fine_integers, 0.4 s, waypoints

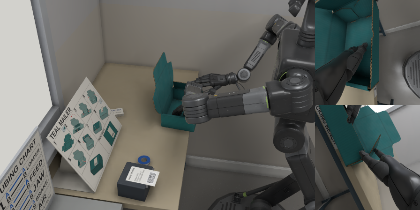R 379 -321 864, 66 -9 -75, 65 56 51, 49, tips 69 87 87, 30 146 94, 6 156 99, -13 114 119, -32 102 103. L 395 -43 844, -18 28 -94, -55 77 33, 29, tips 55 -104 74, 27 -141 100, 4 -155 100, -18 -145 97, -40 -123 85. Base. Camera 172 1255 1901, 23 -78 -59, -96 -29 1
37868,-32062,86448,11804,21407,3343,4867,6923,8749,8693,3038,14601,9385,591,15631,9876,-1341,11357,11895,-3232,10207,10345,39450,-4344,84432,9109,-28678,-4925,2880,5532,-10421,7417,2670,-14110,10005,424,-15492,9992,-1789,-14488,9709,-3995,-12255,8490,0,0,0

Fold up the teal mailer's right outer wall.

39104,-31415,85591,10319,23494,4734,4841,6883,8782,8686,3431,14604,9207,546,15663,9781,-1344,11359,11892,-3253,10290,10296,38667,-3315,82899,8921,-27981,-6459,1395,5497,-10424,7412,2702,-14418,9562,558,-12455,12425,-1795,-14448,9733,-4003,-12255,8486,-2,3,-2
